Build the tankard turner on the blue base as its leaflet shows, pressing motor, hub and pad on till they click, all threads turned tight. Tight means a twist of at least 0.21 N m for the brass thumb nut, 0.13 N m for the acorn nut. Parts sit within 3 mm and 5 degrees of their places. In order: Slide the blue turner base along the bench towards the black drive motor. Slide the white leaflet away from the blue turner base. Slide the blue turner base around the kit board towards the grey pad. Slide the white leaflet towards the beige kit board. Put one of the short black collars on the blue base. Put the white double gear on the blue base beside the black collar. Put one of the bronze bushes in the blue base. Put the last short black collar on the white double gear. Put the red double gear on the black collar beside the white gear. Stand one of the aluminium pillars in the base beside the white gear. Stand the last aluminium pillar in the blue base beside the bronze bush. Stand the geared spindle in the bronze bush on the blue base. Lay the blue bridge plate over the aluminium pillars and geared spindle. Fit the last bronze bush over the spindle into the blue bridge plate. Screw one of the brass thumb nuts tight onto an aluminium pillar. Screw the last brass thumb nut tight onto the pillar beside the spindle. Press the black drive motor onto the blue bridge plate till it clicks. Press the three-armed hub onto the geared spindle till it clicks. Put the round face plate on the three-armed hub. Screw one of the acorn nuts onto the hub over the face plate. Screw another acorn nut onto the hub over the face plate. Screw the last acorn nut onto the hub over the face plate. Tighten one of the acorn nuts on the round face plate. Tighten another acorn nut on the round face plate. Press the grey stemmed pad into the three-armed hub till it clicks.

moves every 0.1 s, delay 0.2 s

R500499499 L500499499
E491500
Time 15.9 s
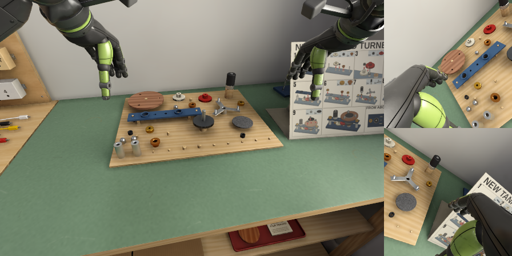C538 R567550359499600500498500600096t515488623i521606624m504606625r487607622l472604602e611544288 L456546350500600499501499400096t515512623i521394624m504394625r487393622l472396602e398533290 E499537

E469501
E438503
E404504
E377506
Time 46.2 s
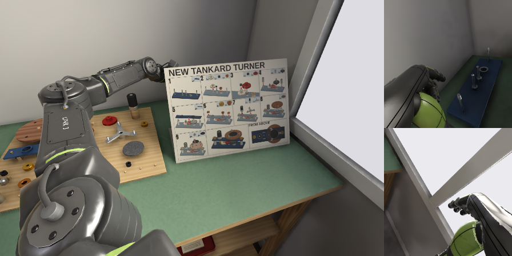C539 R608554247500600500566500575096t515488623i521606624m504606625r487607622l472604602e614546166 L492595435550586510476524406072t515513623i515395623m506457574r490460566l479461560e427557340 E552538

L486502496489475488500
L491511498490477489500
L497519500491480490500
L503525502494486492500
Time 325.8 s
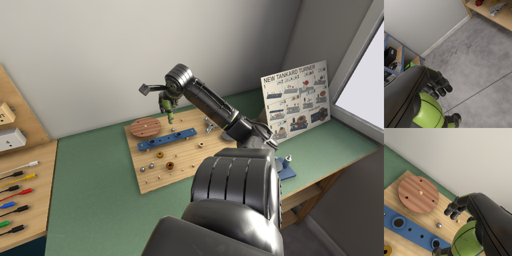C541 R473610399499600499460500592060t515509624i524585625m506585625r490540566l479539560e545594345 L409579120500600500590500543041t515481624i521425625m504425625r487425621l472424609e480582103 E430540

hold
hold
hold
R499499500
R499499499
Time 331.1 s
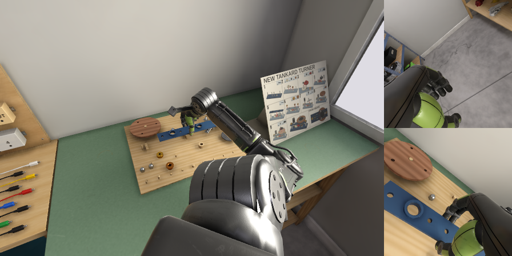C541 R502628399499600500462499592038t515520624i524574625m507574625r490542556l478542551e561604325 L409579120500600500590501543041t515481624i521425625m504425625r487425621l472424609e480582103 E430540

R553492486500502499500
R551492479
R548491472500502499500
R545491467
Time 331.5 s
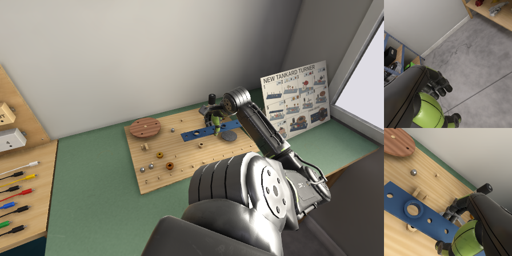C541 R526625393499600500464499593038t515520624i524574625m507574625r490542556l478542551e570605311 L409580120499600500590501543041t515481624i521425625m504425625r487425621l472424609e480582103 E430540

R540492462499502500500
R537492458e504508455
R535492456499501500500e499510455
R533493456499502499500e495510457
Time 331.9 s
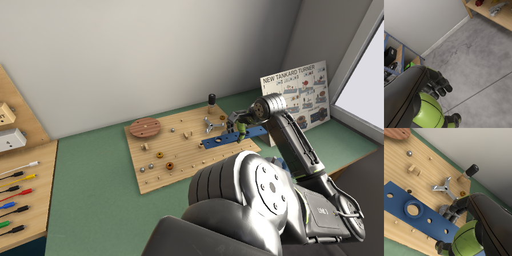C540 R545621378499600501467499594038t515520624i524573625m507574625r490542556l478542551e575606292 L408580120499600500590501543041t515481624i521425625m504425625r487425621l472424609e479582104 E430540

R532493458e492509461
R527495463499501500500e493505465
R518503476
R508510490
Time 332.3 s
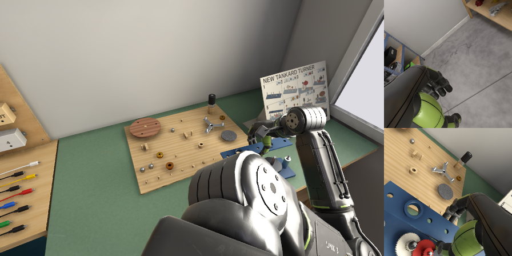C540 R559618359500600501469499595038t515520624i524573625m507574625r490542556l478542551e573610275 L408580120500600500590501543041t515481624i521425625m504425625r487425621l472424609e479582104 E430540

R501509498
R499504501
hold
hold
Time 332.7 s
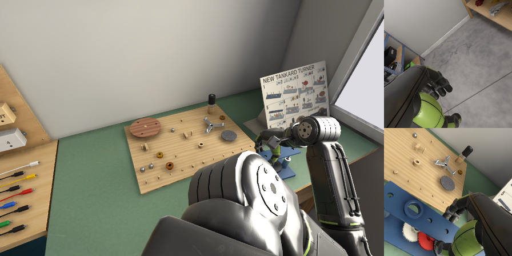C540 R561622356500600500469500595038t515520624i524573625m507574625r490542556l478542551e571610270 L408580120500600500590500543041t515481624i521425625m504425625r487425621l472424609e479582104 E430540

hold
hold
hold
R499499502
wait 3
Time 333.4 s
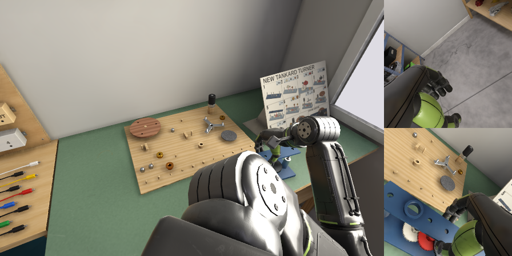C540 R561622357500600500469500595038t515520624i524573625m507574625r490542556l478542551e571610271 L408580120500600500590500543041t515481624i521425625m504425625r487425621l472424609e479582104 E430540

R499500501
R498503501500501500500t504529492r500501500
R498505502499501500500
R498505502499501500500
R499504501
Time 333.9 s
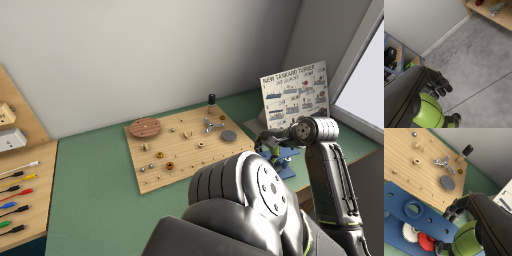C540 R561623357500600499470501595038t516520624i524574625m507574625r490543556l478542551e571611271 L408580120500600500590500543041t515481624i521425625m504425625r487425621l472424609e479582104 E430540

R499505501
R499505501
R499505501
R499505501
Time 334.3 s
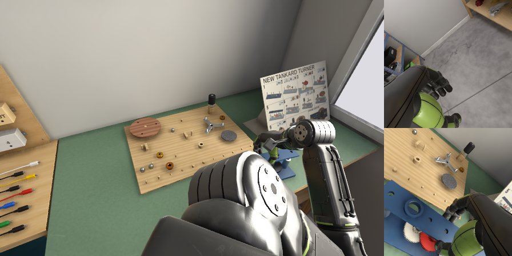C540 R561625357500600499471501596038t516520624i524574625m507573625r490543556l478542551e570612270 L408580120500600500590500543041t515481624i521425625m504425625r487425621l472424609e479582104 E430540

R499505501
R499504500
R499504500t501529492
R500505501
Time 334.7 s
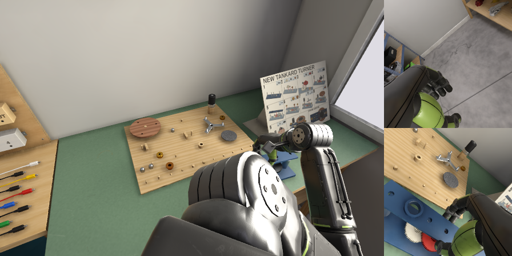C540 R561628357500600499471501596038t516520624i524574625m507573625r490543556l478542551e569613269 L408580120500600500590500543041t515481624i521425625m504425625r487425621l472424609e479582104 E430540

R500505501
R499505501
R499505501
R499505501
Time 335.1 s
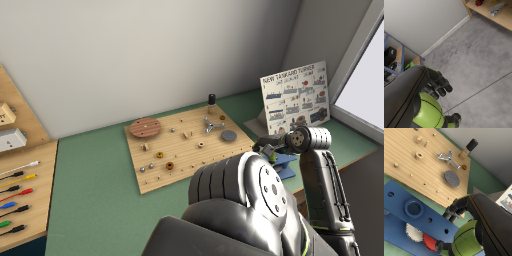C540 R561630357500600499471501596038t515520624i524574625m507574625r490543556l478542551e568614269 L408580120500600500590500543041t515481624i521425625m504425625r487425621l472424609e479582104 E430540

R499505501
R499505501
R499505501
R499505501
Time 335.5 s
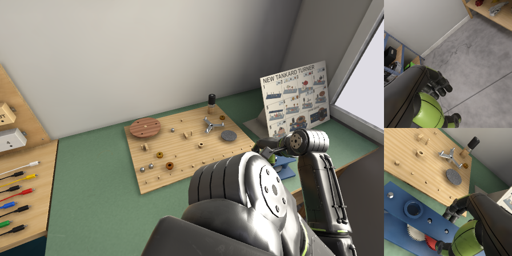C540 R561633357500600499471501596038t515520624i524573625m507574625r490543556l478542551e567614268 L408580120500600500590500543041t515481624i521425625m504425625r487425621l472424609e479582104 E430540

R499499501
hold
hold
hold
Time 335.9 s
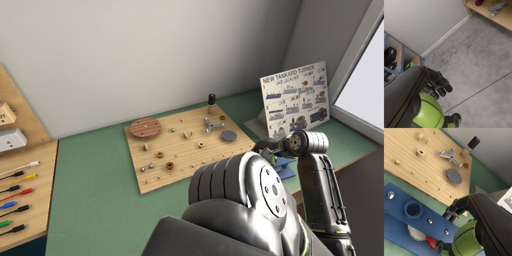C540 R561633357500600499471501596038t515520624i524573625m506573625r490543556l478542551e567614268 L408580120500600500590500543041t515481624i521425625m504425625r487425621l472424609e479582104 E430540

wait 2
Rt503522494i499489498m499489497
Rt501508499i500496499m500496499
Rt500499500i500501500m500501500
Rt500497500i500503500m500503500
Rt500496500i500505500m500505500
Rt500493500i500508500m500507500r500500503l501498502
Rt500495500i500504500m500504500r500499504l501497503
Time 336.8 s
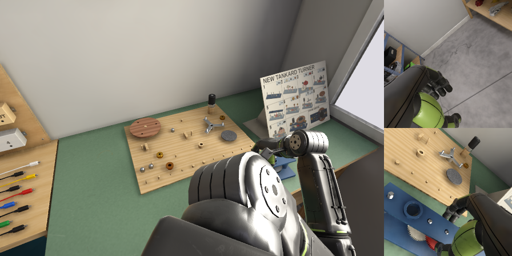C540 R561633357500600499471501596045t515517625i524576625m506576625r490543556l478542551e567614268 L408580120500600500590500543041t515481624i521425625m504425625r487425621l472424609e479582104 E430540

Rt500498500r500498507l500499504
Rr500499504l500499503
Rr500501504
R500499501r500500502l500500502
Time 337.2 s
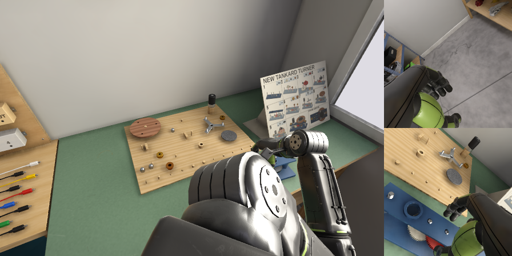C540 R561633357500600499471501596053t515513625i524581625m506581625r490541562l478540555e567614268 L408580120500600500590500543041t515481624i521425625m504425625r487425621l472424609e479582104 E430540

R499490501r500500502l500500502
R496481501
R482480503500494500500r500499501l501500502
R466484505500488500500r500499501
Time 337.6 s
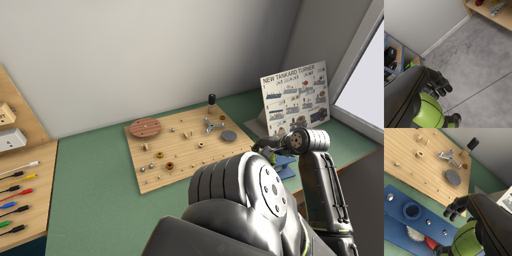C540 R560629357500600499471501596053t515513625i524580625m506581625r490541564l478539557e568613269 L408580120500600500590500543041t515481624i521425625m504425625r487425621l472424609e479582104 E430540

R452493506500483500500l501500502
R445502507499481500500r500500501
R442506507500480500500r500500501e494508526
R442506507500480500500e492509528
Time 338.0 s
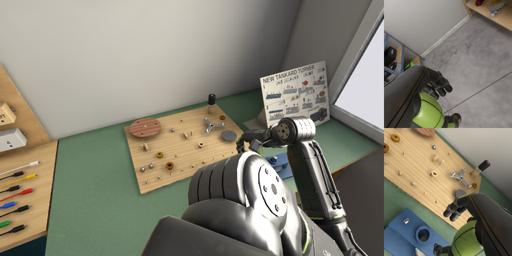C540 R542626359500600499450501586053t515513625i524580625m506581625r490540566l479539559e570613277 L408580120500600500590500543041t515481624i521425625m504425625r487425621l472424609e479582104 E430540

R441506507500480500500e492507531
R441507507500480500500e491506534
R442508506500479501500e489505536
R442508506500479501500e486504537
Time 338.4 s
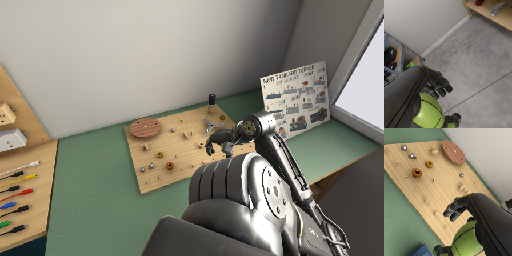C540 R517629361501600499426501568053t515513625i524580625m506581625r490540566l479539560e566616291 L408580120500600500590500543041t515481624i521425625m504425625r487425621l472424609e480582104 E430540

R443508507500480501500
R443508507500481501500
R446508506501482500500
R452508506501483500500
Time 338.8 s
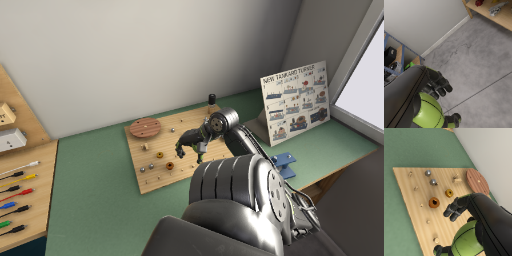C540 R492632363501600499409501542053t515513625i524580625m506581625r490540566l479539560e559617308 L409580120500600500590500543041t515481624i521425625m504425625r487425621l472424609e480582104 E430540

R468511504500489501500
R485514502500495501500
R496510501
R500503500500500501500
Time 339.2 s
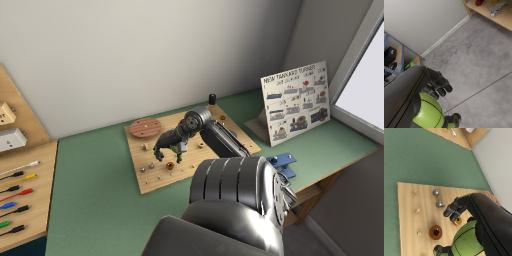C541 R478637365501600500403501525053t515513625i524580625m506581625r490540566l479539560e554616317 L409580120500600500590500543041t515481624i521425625m504425625r487425621l472424609e480582103 E430540

R500500500
hold
Rt500505500i500495500m500495500
R501505499
R502510498t500505500i500495500m500495500
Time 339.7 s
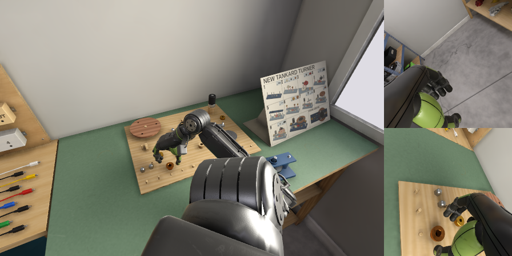C540 R477638365501600500403501525053t515513625i524580625m506581625r490540566l479539560e553617316 L409580120500600500590500543041t515481624i521425625m504425625r487425621l472424609e480582104 E430540

R501512499t500501500i500499500m500499500
R500511500t501508499i500496500m500496499r500500499l500500499
R500507500t500502500i500498500m500499500r500499500l500499500
Rt501510498i500495499m500494499r500500499l500500499
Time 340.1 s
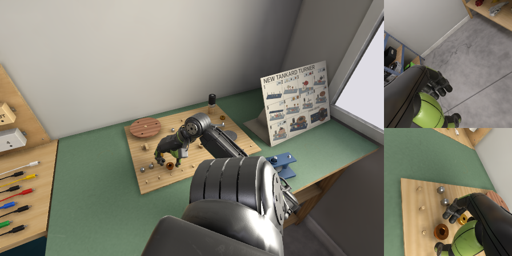C540 R478642364501600500403500525043t515518625i524575625m506575625r490540566l479539560e554618314 L409580120500600500590500543041t515481624i521425625m504425625r487425621l472424609e480582104 E430540

Rt500498500i500501500m500501500r500500501l500500501
R499500501i500501500m500501500
Rt499502501i500497501m500496501
Rt500503500m500496500
